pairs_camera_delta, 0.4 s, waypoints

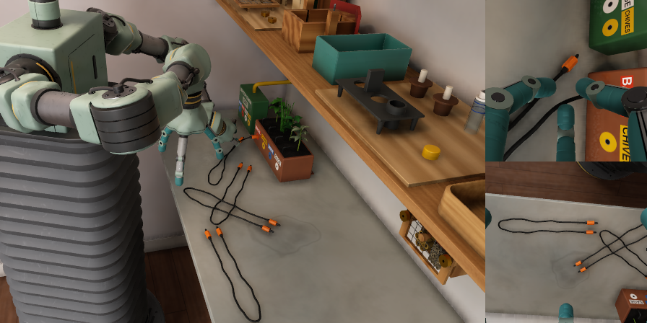R -130 -4 1094, -7 83 56, 12 -55 83, 142, tips 0 -82 147, 71 41 147, -71 41 147. L -39 -96 1763, 30 14 94, 32 -95 4, 23, tips 0 19 146, 17 -10 146, -17 -10 147. Base. Camera 1765, 7 -83 -56

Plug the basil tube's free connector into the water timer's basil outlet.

R: position x=-1 y=+0 z=+0 rotation rx=+0.0 ry=+0.0 rz=-0.1 | L: position x=+11 y=-3 z=+23 grip=-1 thumb thumb_x=+0 thumb_y=+0 thumb_z=+0 index index_x=+0 index_y=+0 index_z=+0 middle middle_x=+0 middle_y=+0 middle_z=+0 | base forward=+0 left=+0 turn_left=+0.0
